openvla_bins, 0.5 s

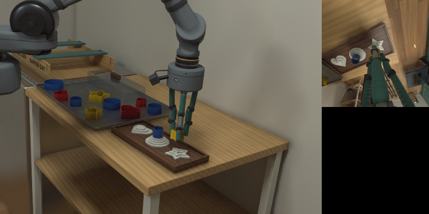R 53 72 1166, -9 93 35, 83 26 -49, 29. Camera 1397, 8 -94 -34

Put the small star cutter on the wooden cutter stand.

130 145 128 129 126 126 46
